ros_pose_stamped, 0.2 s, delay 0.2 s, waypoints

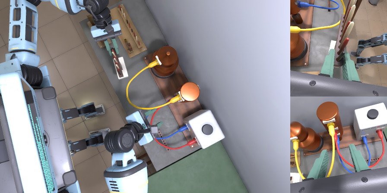R 499 -33 1188, 64 16 -75, 22 -97 -1, 44. L 403 279 1115, 2 -70 -72, -100 -2 -1, 17. Camera 469 7 2004, 1 6 -100, 97 -26 0
right_pose: {position: {x: 0.4989, y: -0.0333, z: 1.1881}, orientation: {x: -0.931, y: -0.103, z: -0.348, w: 0.045}}
right_gripper: {position: 0.0444}
left_pose: {position: {x: 0.4032, y: 0.2791, z: 1.1146}, orientation: {x: 0.659, y: -0.651, z: 0.272, w: 0.260}}
left_gripper: {position: 0.0172}

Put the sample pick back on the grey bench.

right_pose: {position: {x: 0.4990, y: -0.0329, z: 1.1879}, orientation: {x: -0.930, y: -0.104, z: -0.350, w: 0.046}}
left_pose: {position: {x: 0.3919, y: 0.2677, z: 1.0726}, orientation: {x: 0.647, y: -0.661, z: 0.270, w: 0.269}}
left_gripper: {position: 0.0003}
